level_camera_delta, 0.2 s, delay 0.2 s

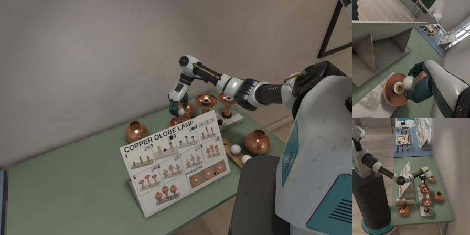R -13 669 855, 0 100 -1, -71 -1 -71, 37, tips 14 20 124, 24 72 125, 6 73 125, -10 43 56, -22 41 51. Base. Camera 857, -3 64 77, 100 5 0

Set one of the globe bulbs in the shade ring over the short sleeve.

R501513503501499499485t501514498i499494499m500494499r500500500l500500501 B500500500
